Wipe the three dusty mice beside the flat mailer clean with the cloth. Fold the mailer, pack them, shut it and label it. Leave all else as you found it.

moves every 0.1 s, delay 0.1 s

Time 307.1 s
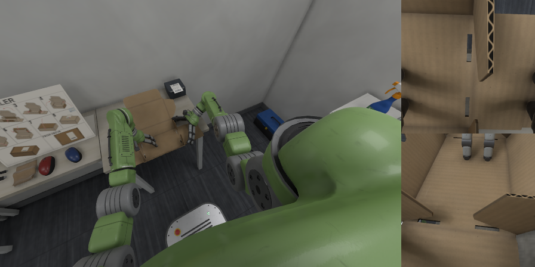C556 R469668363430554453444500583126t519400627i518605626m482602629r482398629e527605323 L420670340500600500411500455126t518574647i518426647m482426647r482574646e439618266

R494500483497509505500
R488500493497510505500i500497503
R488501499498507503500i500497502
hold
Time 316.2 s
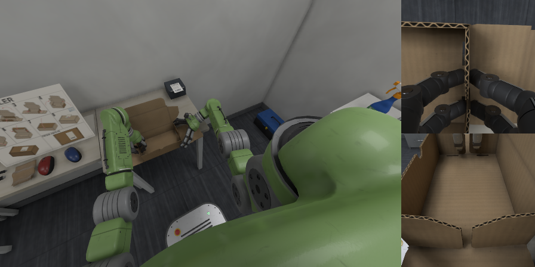C556 R467665359421547460455500589126t518414640i518586639m482586639r482414639e530610312 L419664336500600500410500455000t519506646i518491646m482493645r482507645e440616262

L500502499
L500504499
L500504499
L500505499i501509496m501509496r501492496
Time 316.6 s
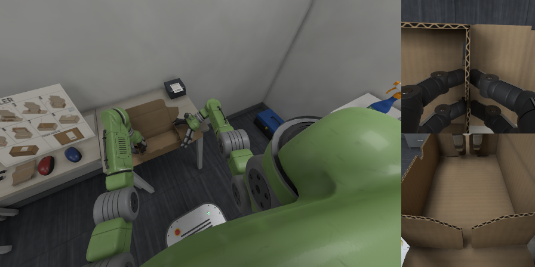C556 R467665359421547460455500589126t518414640i518586639m482586639r482414639e530610313 L419665336500600501410500456000t519506646i518491646m482493645r482507645e440617262

L500506499t499494497i501511495m501510495r501490495
R505500502501500499500 L500506499t499493497i501512495m501512495r501489495
R516499506501500497500e505506501 Lt500492497i501512495m501512495r501488495e500501501
R525498510502501496500e509510501 Li501512495m501512495r501488495e500500500
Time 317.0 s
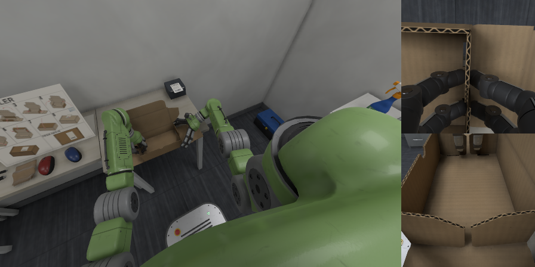C556 R469665361422548461455500589126t518414640i518586639m482586639r482414639e531610313 L419666336500600501410500455000t518505645i518491645m482493645r482507645e440617263

R529498512502501496500e510505503 Li501512495m501512495r501488495
R530496511505498496500e510494506 Lm501512495r501488495
R533492509510494496500e509490504
R534487506515490495500e508492499
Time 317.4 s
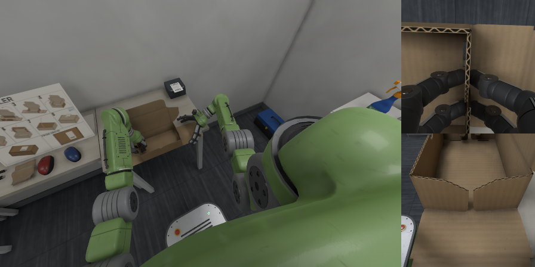C556 R482664365425555463453495588126t518414640i518586639m482586639r482414639e535610314 L419666336500600501410500455000t518505646i518491645m482493645r482507645e440616263

R534485503519486494500e507493495 L499505498
R533484501521484494500 Le499505501
R532483501521484494500
R531483501520484494500
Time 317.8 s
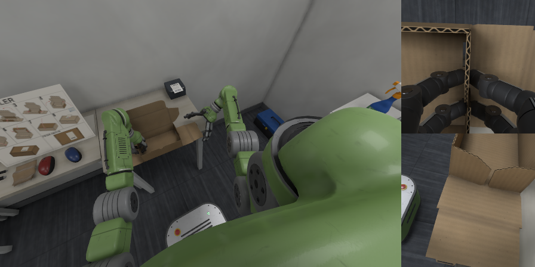C556 R497658367437571467435477573126t518414640i518586639m482586639r482414639e538608310 L419666336500600501410500455000t518505646i518491646m482493645r482507645e439616263

R532482501521484494500
R526486500517487496500
R513492499509492498500
hold
